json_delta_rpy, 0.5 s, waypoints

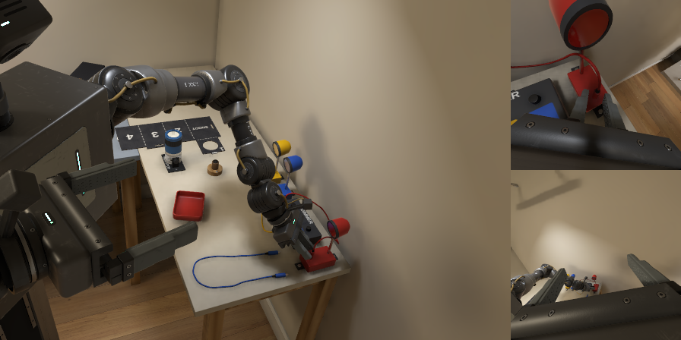R 387 -93 679, 47 88 -7, 88 -47 1, 110. L 516 486 54, 70 5 -71, 8 -100 0, 27. Base. Camera 579 -396 1022, -21 74 -63, 92 36 12

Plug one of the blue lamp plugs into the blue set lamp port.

{"right": {"position": {"x": -0.2, "y": 0.4, "z": -0.1}}, "left": {"position": {"x": -16.9, "y": -38.9, "z": 70.0}, "rotation": {"roll": -0.1, "pitch": 0.1, "yaw": -0.1}}, "base": {"forward": 0.1, "left": 0.0, "turn_left": 0.0}}
